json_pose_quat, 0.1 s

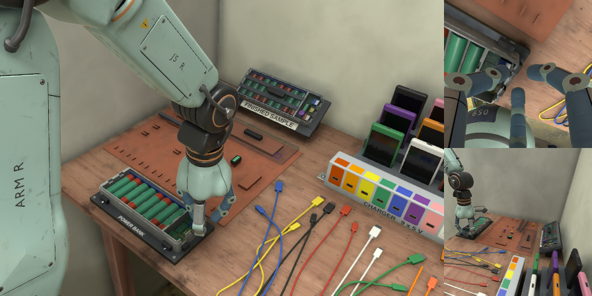R 243 -213 48, 0 0 -100, -72 -69 0, 24, tips 0 -20 147, 18 10 147, -18 10 147. Camera -254 -161 608, 78 -12 -62, -13 -99 4
{"arm": {"position": [0.243, -0.213, 0.048], "rotation": [0.000, 0.920, -0.393, 0.001], "gripper": 0.024, "thumb": [0.000, -0.020, 0.147], "index": [0.018, 0.010, 0.147], "middle": [-0.018, 0.010, 0.147]}}

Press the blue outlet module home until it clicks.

{"arm": {"position": [0.243, -0.213, 0.046], "thumb": [0.000, -0.019, 0.147], "index": [0.017, 0.010, 0.147]}}
